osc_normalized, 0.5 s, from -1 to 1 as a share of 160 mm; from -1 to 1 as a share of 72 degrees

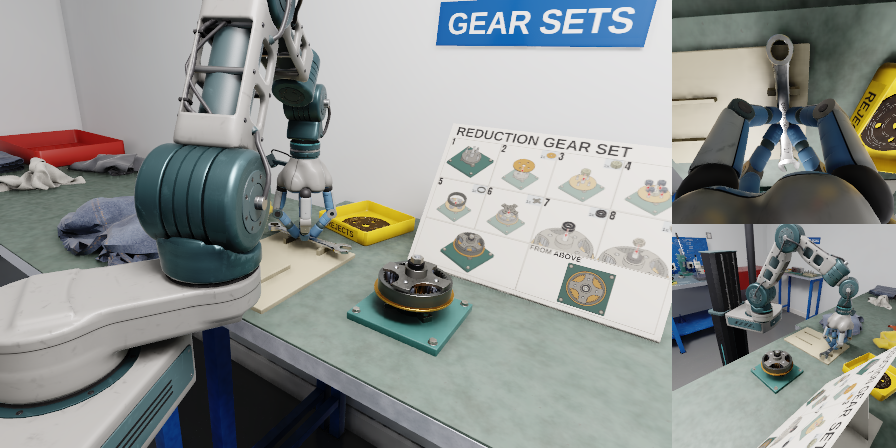R 544 -137 42, 0 0 -100, 30 -95 0, 17, tips 0 -17 155, 16 0 155, 0 19 156, -15 0 155. Base. Camera -241 -349 371, 92 17 -36, 20 -98 4

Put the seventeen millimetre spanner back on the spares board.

[0.002, 0.001, -0.021, 0.000, 0.001, -0.005, 0.44, 0.000, -0.201, 0.071, 0.263, 0.000, 0.121, 0.000, 0.264, 0.124, -0.270, 0.000, 0.123, 0.000, 0.000, 0.000]
